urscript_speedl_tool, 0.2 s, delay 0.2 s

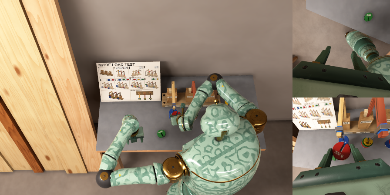R 103 1716 827, -18 76 62, 97 3 24, 55. L -139 1648 640, 3 100 -6, 99 -2 13, 66. Base. Camera 1961, -4 87 49, 100 5 0

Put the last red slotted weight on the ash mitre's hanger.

speedl(in_tool([-0.066, -0.005, 0.085, 0.30, 0.10, -0.40]), a=5) # right
rq_move(150) # right
speedl(in_tool([0.000, 0.000, 0.000, 0.00, 0.00, 0.00]), a=5) # left
rq_move(103) # left
set_base([0.000, 0.000, 0.00])
